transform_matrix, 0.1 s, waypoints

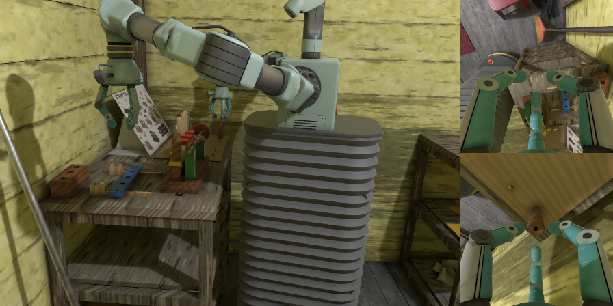R 472 -553 883, 0 1 -100, 44 -90 -1, 42, tips 0 -29 147, 25 14 147, -25 14 147. L 429 477 1060, 0 0 -100, 87 50 0, 34, tips 0 25 146, 22 -13 146, -22 -13 147. Base. Camera -33 1277 1253, 23 -93 -29, -97 -25 3
right matrix: 0.897 0.443 -0.004 0.472 0.443 -0.897 0.009 -0.553 0.000 -0.010 -1.000 0.883; gripper: 0.042; thumb: 0.000 -0.029 0.147; index: 0.025 0.014 0.147; middle: -0.025 0.014 0.147
left matrix: -0.498 0.867 0.000 0.429 0.867 0.498 -0.001 0.477 -0.001 -0.001 -1.000 1.060; gripper: 0.034; thumb: 0.000 0.025 0.146; index: 0.022 -0.013 0.146; middle: -0.022 -0.013 0.147
base: 0.000 0.000 0.000

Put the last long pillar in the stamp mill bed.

right matrix: 0.897 0.442 -0.002 0.472 0.442 -0.897 0.007 -0.552 0.001 -0.007 -1.000 0.883; gripper: 0.041; thumb: 0.000 -0.029 0.146
left matrix: -0.495 0.869 0.011 0.428 0.869 0.495 0.007 0.478 0.001 0.013 -1.000 1.060; thumb: 0.000 0.024 0.146; index: 0.022 -0.012 0.146; middle: -0.021 -0.013 0.147
base: 0.000 0.000 0.001
